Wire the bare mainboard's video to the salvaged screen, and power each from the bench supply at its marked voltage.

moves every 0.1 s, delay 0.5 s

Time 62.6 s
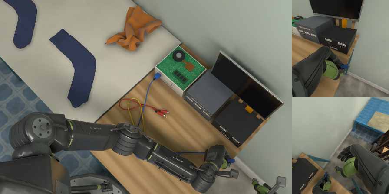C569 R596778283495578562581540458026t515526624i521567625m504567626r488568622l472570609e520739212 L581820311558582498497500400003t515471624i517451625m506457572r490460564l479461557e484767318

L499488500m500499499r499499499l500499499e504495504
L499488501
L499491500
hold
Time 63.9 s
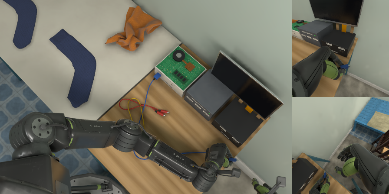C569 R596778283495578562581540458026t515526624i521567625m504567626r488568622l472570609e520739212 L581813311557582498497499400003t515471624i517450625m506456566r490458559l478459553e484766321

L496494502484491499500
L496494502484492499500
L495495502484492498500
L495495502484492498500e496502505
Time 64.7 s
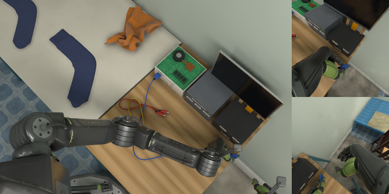C569 R596778283495578562581540458026t515526624i521567625m504567626r488568622l472570609e520739212 L579804312562576480517461409003t515470624i517449625m506456563r490457556l478458551e482767325

L495499501485492496500
L495500501485492495500i501506498
L495501502485491494500
L495501501485491494500
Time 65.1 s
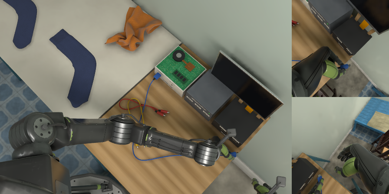C569 R595778283495578562581540458026t515526624i521567625m504567626r488568622l472570609e520739212 L578803313569566471526440424003t515470624i517449625m506455563r490457556l478458551e479769327

L495502500485492493500
L496503500486492492500e485510500
L495504500486492492500
L495504500486492492500
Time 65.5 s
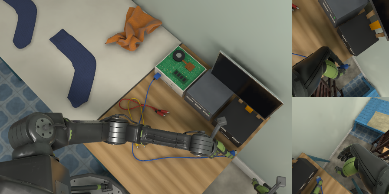C569 R595778283495578562581540458026t515526624i521567625m504567626r488568622l472570609e520739212 L576803313577554467529423443003t515470625i517450625m506455563r490457556l478458551e475773327

L495505499486492492500
L496505500487491492500
L495505500487491491500
L495506499487492490500t501485497i502512496
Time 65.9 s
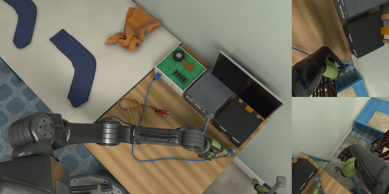C569 R595778283495578562581540458026t515526624i521567625m504567626r488568622l472570609e520739212 L575804313586538467527410465003t515470625i517450625m506455563r490457556l478458551e468779326

L496507500487492490500
L498508501488492491500
L503511506490494493500
L508513511494496495500e504498504
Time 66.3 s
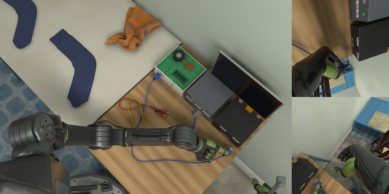C569 R595778283495578562581540458026t515526624i521567625m504567626r488568622l472570609e520739212 L574806314594521473518403487003t515470625i517449625m506455563r490457556l478458551e461784324

L511511513e510495508
L510509511499499500500t502485496i502513495e512494507
L505504506t502486496i502512495
hold
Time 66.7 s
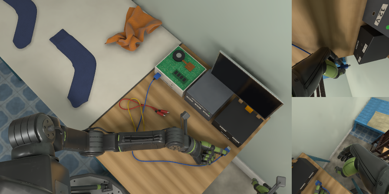C569 R595778283495578562581540458026t515526624i521567625m504567626r488568622l472570609e520739212 L573809314598504482505400507003t514469625i517449626m506455563r490457556l478458551e453788319

L499500500t502484495i502515494
Lt503483495i503517493
Lt503480494i504520492
L500503500499501499500t503478492i504522490
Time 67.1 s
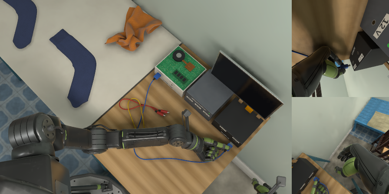C569 R596778283495578562581540458026t515526624i521567625m504567626r488568622l472570609e520739212 L578813319599500485502401511002t514469625i517449626m506455563r490457556l478458551e456786321

L501506501497502498500t504476492i505524489
L502509502496502498500t504476491
L503510504i504524489
L503510504
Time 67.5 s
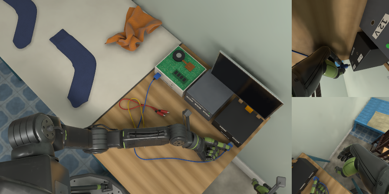C569 R595778283495578562581540458026t515526624i521567625m504567626r488568622l472570609e520739212 L578813320599501485503401511002t514468625i516448626m506455563r490457556l478458551e457786321

hold
L500509502500501496500
hold
L498509501
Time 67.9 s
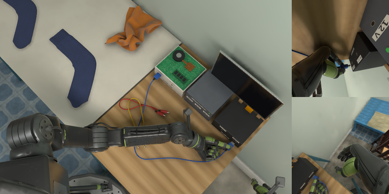C569 R595778283495578563582539458026t515526624i521567625m504567626r488568622l472570609e520738212 L579813320599500484503401516002t513468625i517449626m506454563r490457556l478458551e458785322

hold
L498507500500502497500
L498505500499502500500
L497502500498502502500
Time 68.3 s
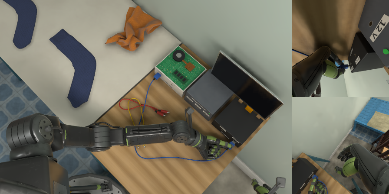C569 R595778283495578563581540458026t515526624i521567625m504567626r488568622l472570609e520738213 L580814321599502485504402517002t513468625i517449626m506454563r490457556l478458551e460784323

L497498499497501503500
L496495499497500503500
L497493499498500502500t503479493i503520491
L498495499t503486496i502513495m500500499
L499496499t503487497i502512496
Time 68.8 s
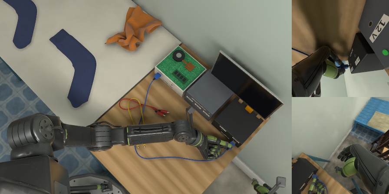C569 R596778283495578562581540458026t515526624i521567625m504567626r488568622l472570609e520738213 L580814321599505484508402519001t513468625i517449626m506455563r490457556l478458551e461784323

hold
hold
hold
hold
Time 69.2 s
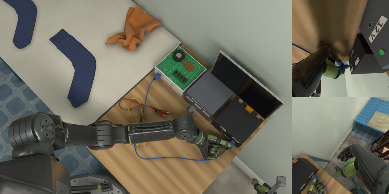C569 R596778283495578562581540458026t515526624i521567625m504567626r488568622l472570609e520739212 L580814321598510484513403522002t513468625i517449626m506455563r490457556l478458551e461783324

hold
L499499499
hold
L499499499500500501500
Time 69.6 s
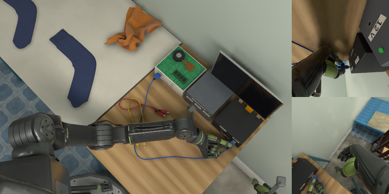C569 R596778283495578562581540458026t515526624i521567625m504567626r488568622l472570609e520739212 L580813321598510484513403522002t513470625i519450625m506455562r490457556l478458551e461783324

L499499499
hold
L497497497t503487496i499510496
L492492492t503488497i499509497m500500501
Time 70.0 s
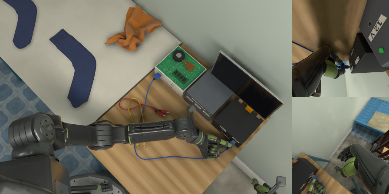C569 R595778283495578562581540458026t515526624i521567625m504567626r488568622l472570609e520739212 L580813321598509484513403522002t513470625i519450625m506455562r490457556l478458551e461783324

L488489488502502501500t503486497i500510496
L490488490507504504500t503486497m500501501r500500501l501500501
L493491495511506507500t503487497i502510496m500501501
L497493498513508508500t503488497
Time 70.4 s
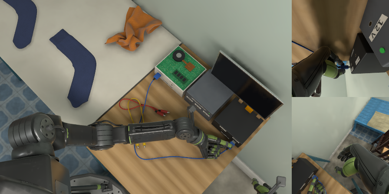C569 R595778283495578562581540458026t515526624i521567625m504567626r488568622l472570609e520739212 L579813321598510484514403522002t513470625i519450625m506455562r490457556l478458551e461783324

L499495499514508509500m500500501r500501501e516489511
L499494498515508509500m500500501
L498494498515508509500t503489497m500500501l500501501
L499495498514508508500m500500501r500500501
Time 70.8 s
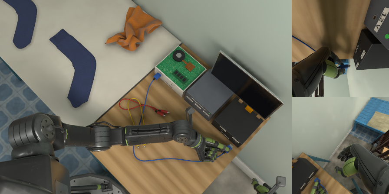C569 R595778283495578562581540458026t515526624i521567625m504567626r488568622l472570609e520739212 L576810317597516481519403515002t513469625i517448626m506455563r490457556l478458551e459784323

L499496498515508508500
L499496498515509508500t503489498
L499496498515508508500t503488497i502512496
L499497498516508507500t502489498i501511497
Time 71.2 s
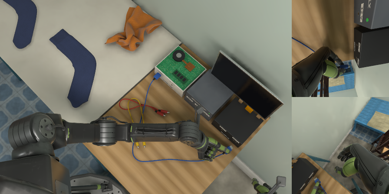C569 R596778283495578562581540458026t515526624i521567625m504567626r488568622l472570609e520739212 L575808316591533474532406492002t513469625i517448626m506455564r490458557l478458552e465781327

L498498497516508506500
L498498497515508506500t503489497
L498498497515508506500i501509497
L499498497516508506500t503487497m500500501e513489498
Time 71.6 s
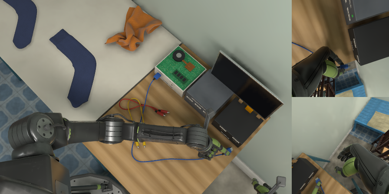C569 R595778283495578562581540458026t515526624i521567625m504567626r488568622l472570609e520739212 L574808316582549472540415467002t513469625i517448626m506455565r490458558l478459553e471776328

L499499497517508505500
L499500498517508505500
L498500497516508505500
L498500497516508504500
